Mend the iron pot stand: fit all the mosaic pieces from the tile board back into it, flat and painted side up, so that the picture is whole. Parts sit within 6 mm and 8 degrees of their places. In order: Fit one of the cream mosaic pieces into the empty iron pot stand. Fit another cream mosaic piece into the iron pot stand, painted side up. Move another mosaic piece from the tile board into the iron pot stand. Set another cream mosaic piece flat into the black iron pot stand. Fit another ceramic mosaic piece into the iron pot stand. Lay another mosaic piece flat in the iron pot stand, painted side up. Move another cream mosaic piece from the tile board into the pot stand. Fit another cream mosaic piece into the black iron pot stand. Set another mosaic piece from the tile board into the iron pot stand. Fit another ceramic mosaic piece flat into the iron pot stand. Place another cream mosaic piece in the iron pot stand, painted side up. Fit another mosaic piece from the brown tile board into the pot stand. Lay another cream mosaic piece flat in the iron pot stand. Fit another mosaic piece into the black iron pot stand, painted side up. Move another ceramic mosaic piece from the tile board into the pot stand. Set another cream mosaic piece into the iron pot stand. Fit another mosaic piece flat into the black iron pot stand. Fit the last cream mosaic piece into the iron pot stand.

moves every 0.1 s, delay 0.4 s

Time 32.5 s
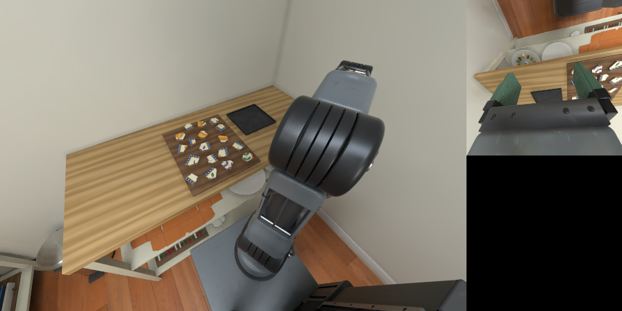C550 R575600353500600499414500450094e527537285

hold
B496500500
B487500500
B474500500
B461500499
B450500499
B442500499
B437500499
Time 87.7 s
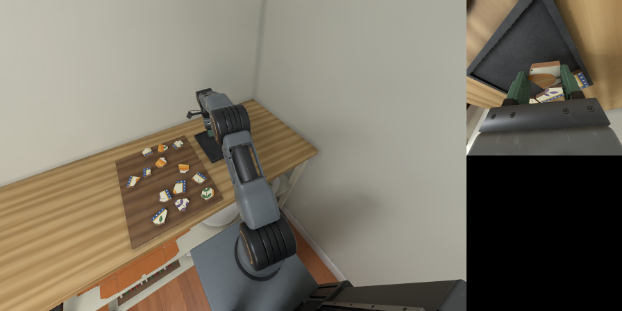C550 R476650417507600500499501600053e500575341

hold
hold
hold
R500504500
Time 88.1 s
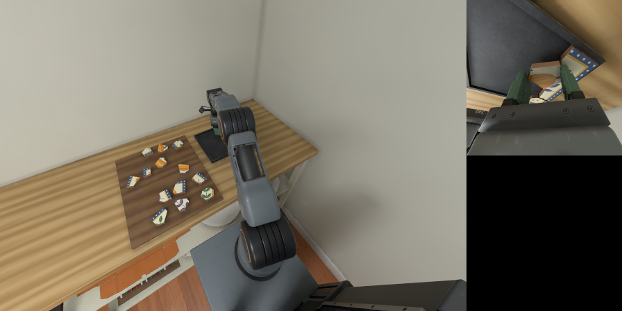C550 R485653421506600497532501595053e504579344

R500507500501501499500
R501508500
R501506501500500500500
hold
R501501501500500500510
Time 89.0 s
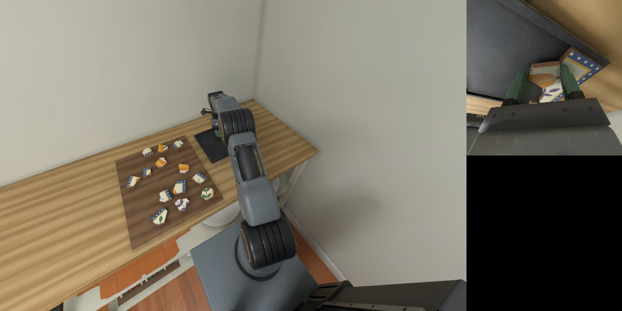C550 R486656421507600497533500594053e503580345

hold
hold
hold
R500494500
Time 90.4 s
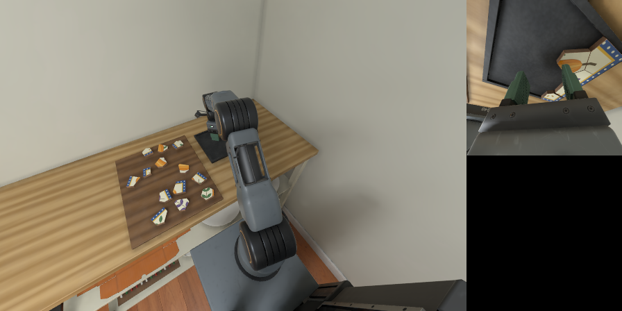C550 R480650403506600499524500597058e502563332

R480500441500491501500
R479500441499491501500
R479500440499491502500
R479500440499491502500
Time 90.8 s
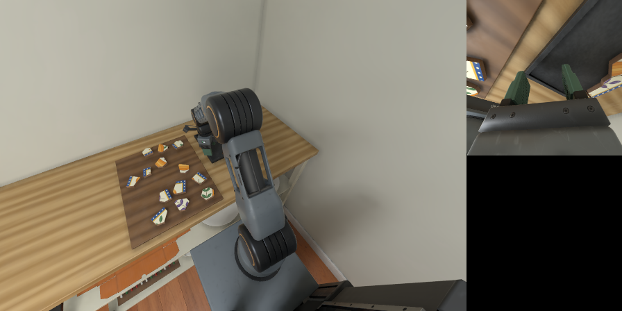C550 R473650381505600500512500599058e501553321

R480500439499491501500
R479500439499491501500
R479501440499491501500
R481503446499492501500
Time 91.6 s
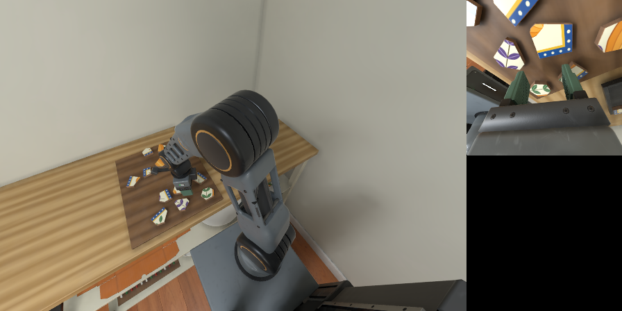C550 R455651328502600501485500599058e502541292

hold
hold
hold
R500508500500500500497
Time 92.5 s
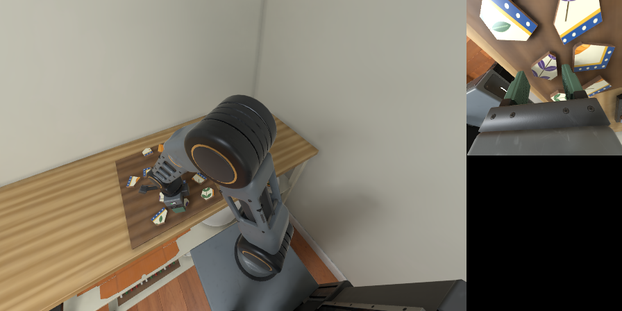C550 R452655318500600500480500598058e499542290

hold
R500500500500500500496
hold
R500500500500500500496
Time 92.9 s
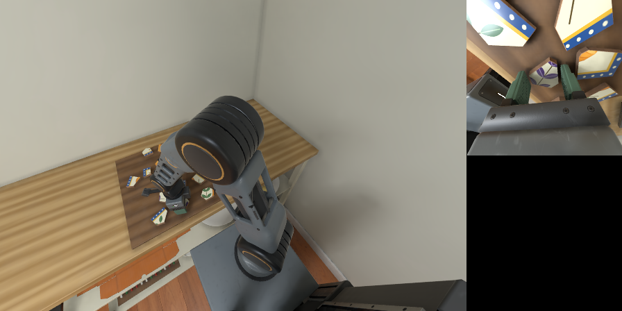C550 R452658318500600500480500598055e497542292

hold
hold
hold
hold
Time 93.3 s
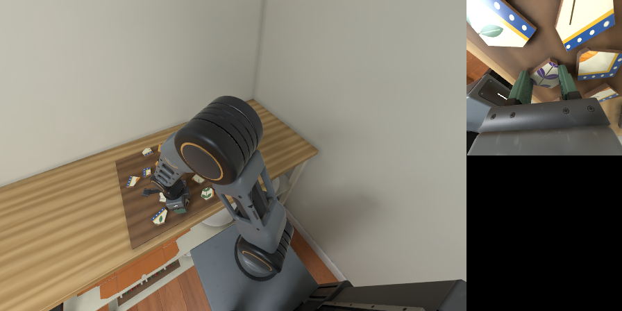C550 R452658318501600500480500598047e497542292

R500494500
R501487501
R504482507500502500500
R508481516500506500500
R516485531500511500500
R523490544500516500500
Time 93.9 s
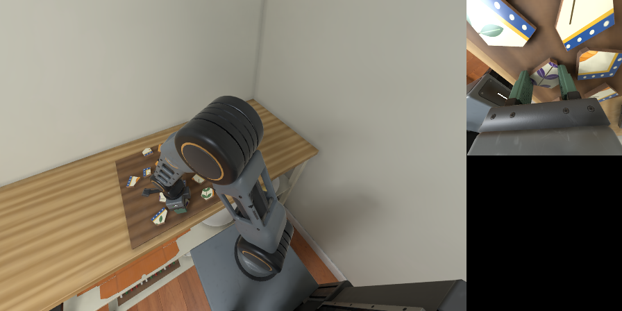C550 R452657318500600500480500598047e499542291

R528495554500519500500
R530499557500520499500
R531500559501521499500
R531501559501521499500
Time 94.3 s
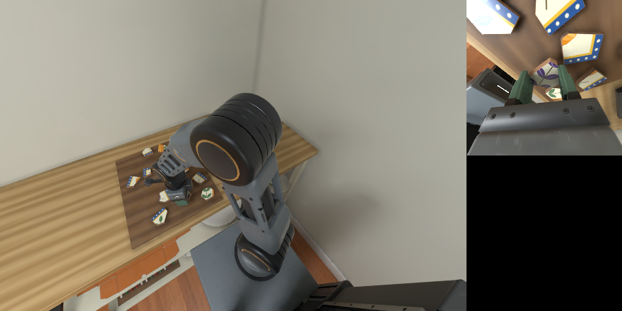C550 R457650327500600499491501600047e504540292

R531501558501521500500
R531501558501521500500
R531500558501522499500
R531500559500521499500
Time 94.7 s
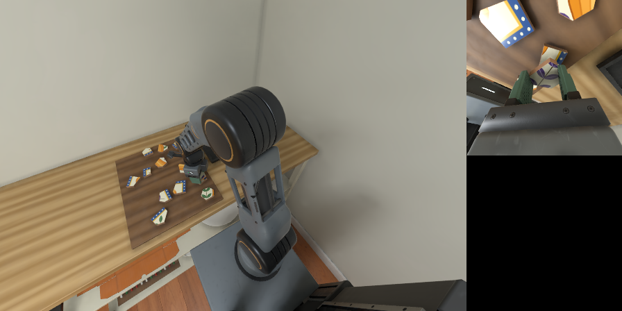C550 R467649348500600499517501599047e505542299

R530501559500521500500
R530503558501521500500
R527505552501519500500
R524507545501516499500
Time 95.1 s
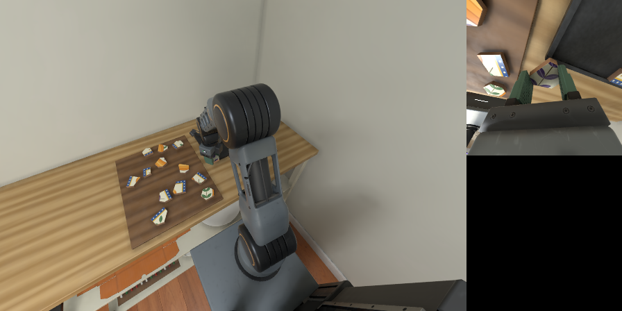C550 R480649372500600499547501589047e507547312

R517508532501512499500
R510507520501508500500
R504504509
R501501503500501500500
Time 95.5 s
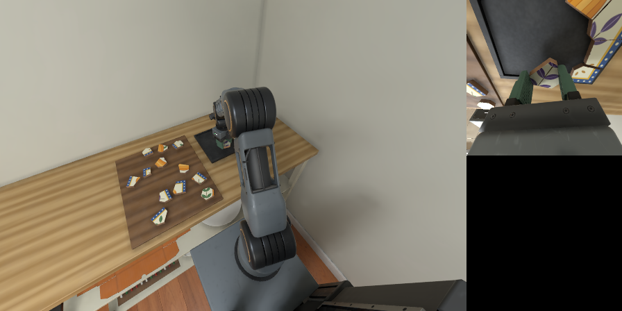C550 R492650395500600499570501571047e510555326

hold
hold
R500504500
R500508500
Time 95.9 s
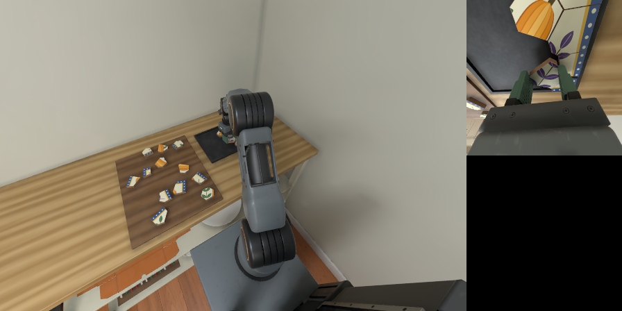C550 R497653405500600500579500562047e511561333

R500509501500501500500
R500508501
R501504500
R501501500500500500510
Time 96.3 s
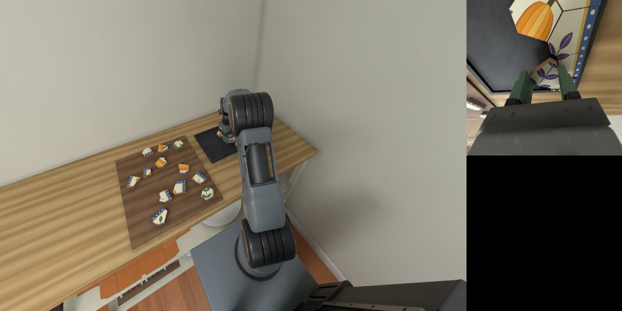C550 R497653405500600500579500562047e511562333

R501500500500500500507
hold
hold
hold
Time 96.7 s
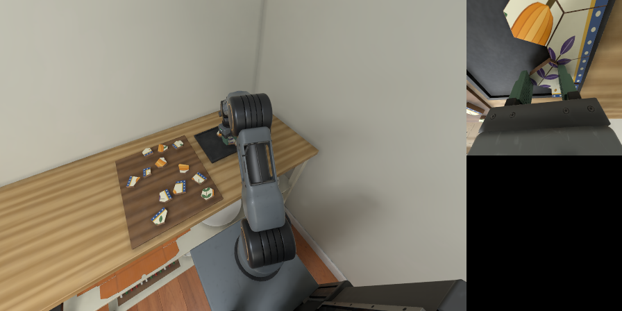C550 R497656405500600500579500561047e511563335

hold
hold
hold
R500494500
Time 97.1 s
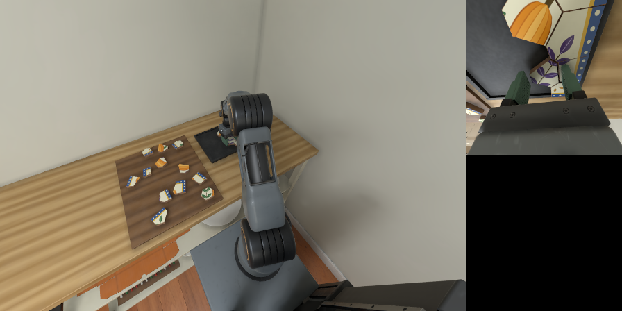C550 R498656406500600500579500561057e511563335

R499488499500499500507
R496486494500496500500
R491489486500493500500
R483492473500486500500
R475495461500479500500
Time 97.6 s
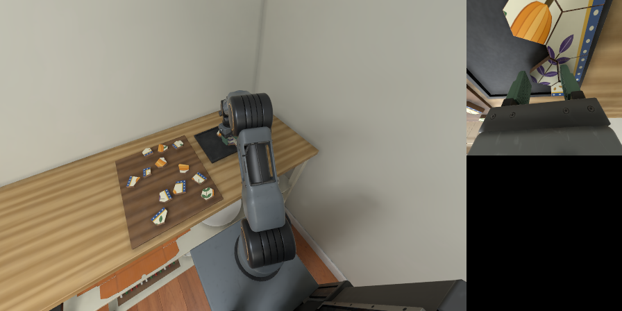C550 R498655405500600500579500561054e511563334

R470497453500475500500
R468499449500473500500
R467500448500473500500
R467500448499473500500
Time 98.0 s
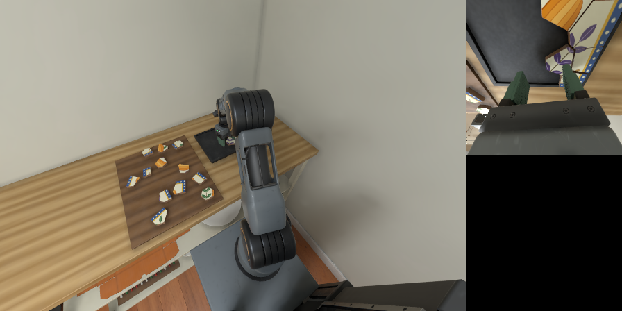C550 R491651395500600500566500576061e509555326

R467500448499473500500
R467500449499473500500
R467500448499473500500
R467500448500472500500
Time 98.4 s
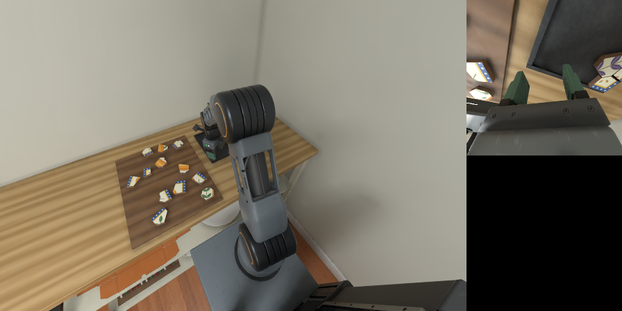C550 R477650373500600500531500595061e505548313

R467500448500472500500
R466500448499473500500
R466500448499473500500
R467500448499473501500
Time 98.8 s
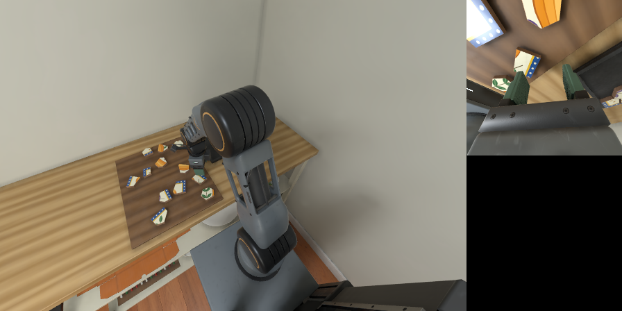C550 R465650354501600500497500600061e503544305

R467500448499473501500
R467501449499473500500
R469503453499475500500
R474505460499479500500
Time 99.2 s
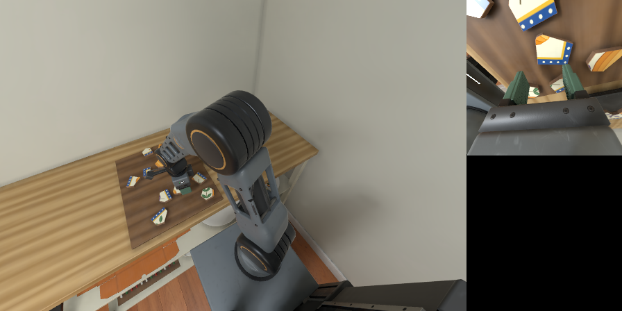C550 R450650330501600500453500589061e499542294

R481505471500485500500
R488504482500491501500
R494502492499496501500
hold
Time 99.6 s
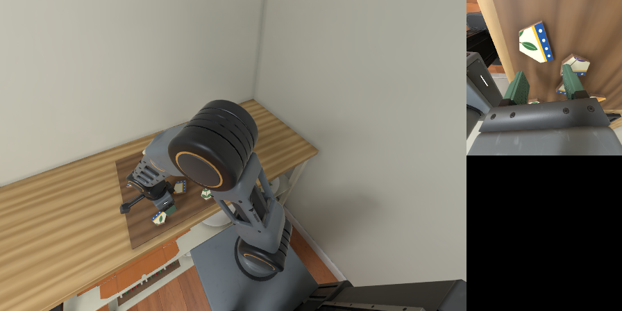C550 R439651312501600500428500569061e496542289

hold
R500500500500500500500
R500502500500500500497
R500508500
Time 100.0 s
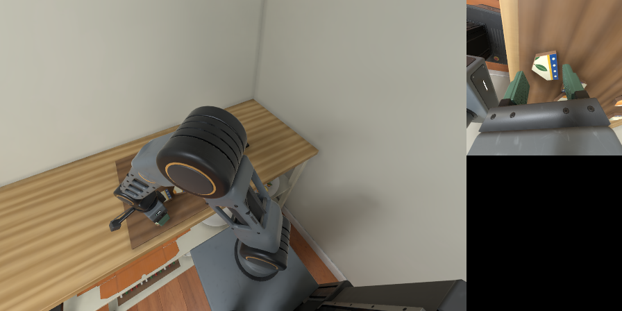C550 R435652305500600500420500560061e492544287

R500515500
R500514500
R500509500
R500504500500500500496
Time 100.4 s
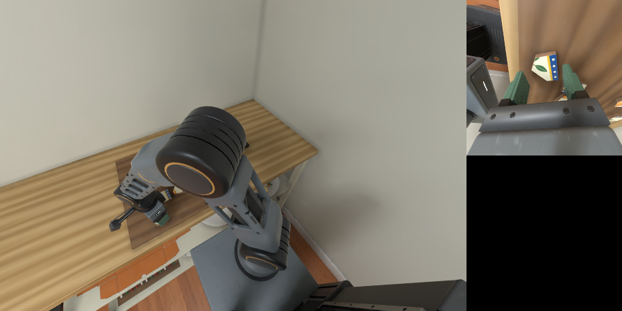C550 R434653305500600500420500560061e492544287

hold
R499501501500500500496
R500500500
R500500500500500500496
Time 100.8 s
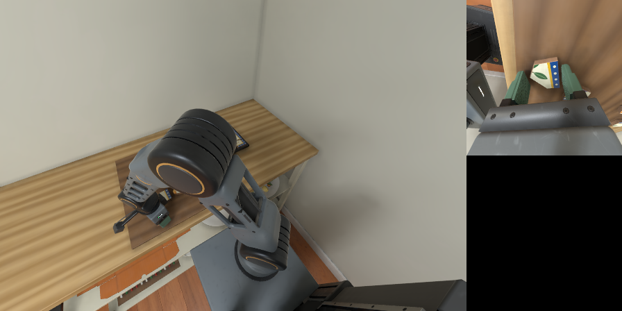C550 R434658305500600500420500560054e488545288

hold
R500499500
R500494500
R501487501500500500496
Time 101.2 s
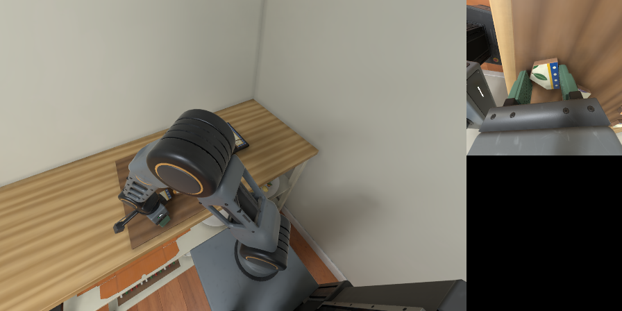C550 R434658305501600500420501560049e488546288

R503482508
R506481517500501500500
R511486533500503500500
R516491548500504500500
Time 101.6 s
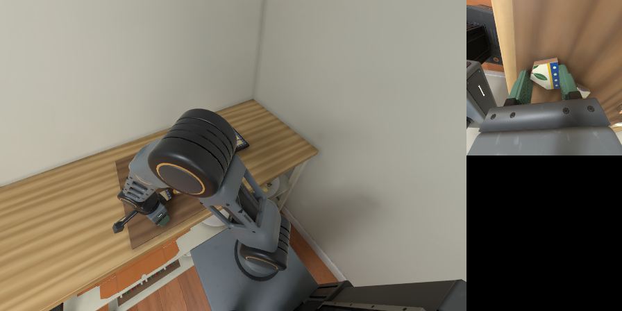C550 R434657305501600500420501560048e489545288

R520496558500505499500
R521499562501506499500
R522500563501506500500
R522500563501505500500
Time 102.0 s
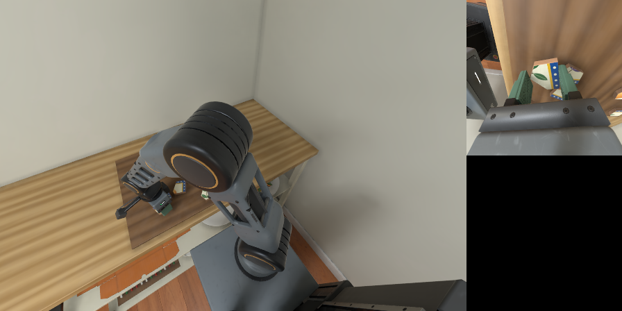C550 R438650315500600499422501562048e494543289

R522500563501505500500
R522500562501506500500
R522500563501506500500
R522500563500506500500
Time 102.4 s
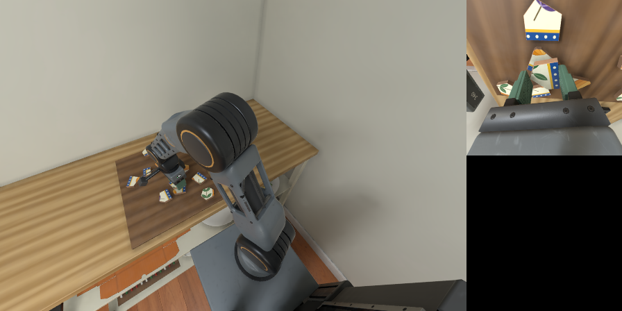C550 R447649341500600499427501568048e496545298

R521501563500505500500
R521501563501505500500
R522500562501506499500
R522500563501506499500
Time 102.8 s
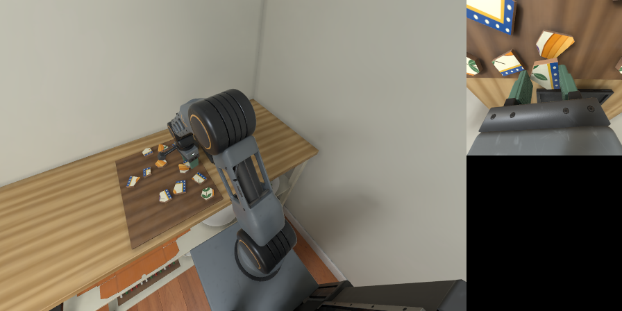C550 R456649367500600499433500574048e496549310

R521502563501505500500
R521503561500505500500
R519505556500505500500
R516508548501505500500
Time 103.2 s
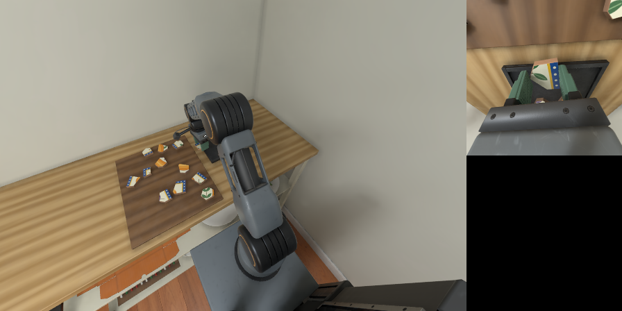C550 R465649393501600499439501579048e497558325

R511508534501503500500
R507506521501502500500
R503503510
hold
